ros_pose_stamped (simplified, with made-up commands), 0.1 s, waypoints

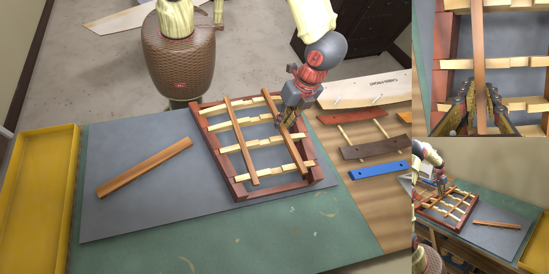R 560 376 114, 1 -2 -100, 18 -98 2, 17. Base. Camera 942 99 684, -51 2 -86, 4 100 1
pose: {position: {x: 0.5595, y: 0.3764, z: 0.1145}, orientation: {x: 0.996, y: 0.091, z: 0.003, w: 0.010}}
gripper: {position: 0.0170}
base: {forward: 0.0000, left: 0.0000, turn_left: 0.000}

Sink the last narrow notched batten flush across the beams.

pose: {position: {x: 0.5587, y: 0.3763, z: 0.1070}, orientation: {x: 0.996, y: 0.091, z: 0.003, w: 0.003}}
gripper: {position: 0.0082}
base: {forward: 0.0005, left: -0.0006, turn_left: 0.000}
